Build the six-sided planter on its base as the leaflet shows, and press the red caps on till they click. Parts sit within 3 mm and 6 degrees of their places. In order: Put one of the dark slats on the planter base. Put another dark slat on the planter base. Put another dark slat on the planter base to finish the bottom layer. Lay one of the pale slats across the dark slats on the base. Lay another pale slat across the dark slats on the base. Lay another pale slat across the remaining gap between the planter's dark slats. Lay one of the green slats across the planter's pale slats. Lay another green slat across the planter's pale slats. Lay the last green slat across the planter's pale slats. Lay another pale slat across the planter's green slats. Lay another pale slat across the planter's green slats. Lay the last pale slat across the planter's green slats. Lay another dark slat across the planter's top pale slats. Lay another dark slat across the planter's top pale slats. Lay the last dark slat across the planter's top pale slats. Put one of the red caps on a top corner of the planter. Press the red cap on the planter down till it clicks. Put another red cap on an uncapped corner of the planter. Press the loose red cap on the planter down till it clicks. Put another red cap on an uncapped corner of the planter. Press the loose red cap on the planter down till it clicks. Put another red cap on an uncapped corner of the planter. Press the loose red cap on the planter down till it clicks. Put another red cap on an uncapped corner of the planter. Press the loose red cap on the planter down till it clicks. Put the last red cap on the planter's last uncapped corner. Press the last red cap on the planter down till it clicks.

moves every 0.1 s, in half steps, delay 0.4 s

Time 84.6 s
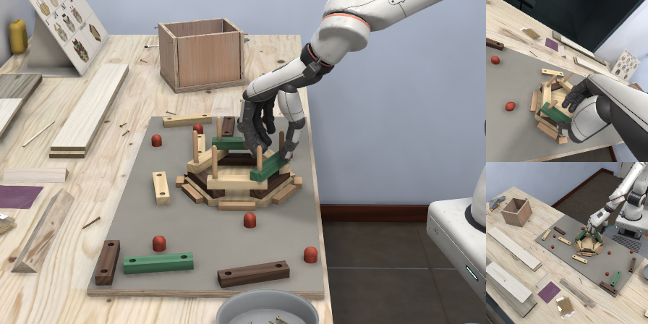C524 R507648612500600500412500548037t521537676i530596678m505596678r483598673l461600655e637552596

R469500460498462500500
R469504458498462500500
R471506460498462500500
R469506460498464502500i499501500
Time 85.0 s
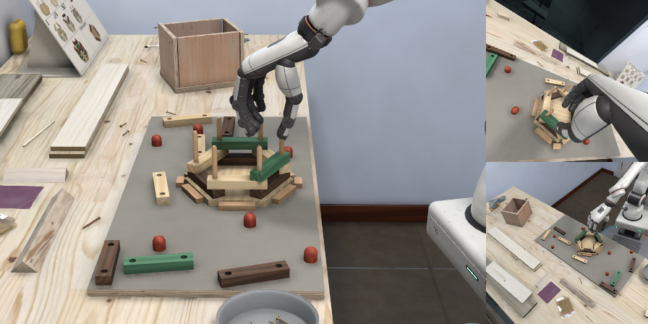C524 R503640607500600501405500530039t521536677i530597678m505597678r483598673l461601655e637552596

R470506462496464502500
R472508460496462502500
R472508462498464502500
R472510462498464502500
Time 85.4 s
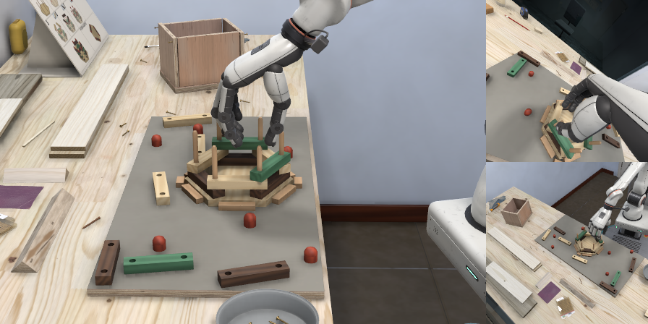C524 R496641598501600501400501502039t521536677i530597678m505597678r483598673l461601655e629551597

R472510462496464502500
R472510462496464502500
R472510464498464500500
R474510464498462500500
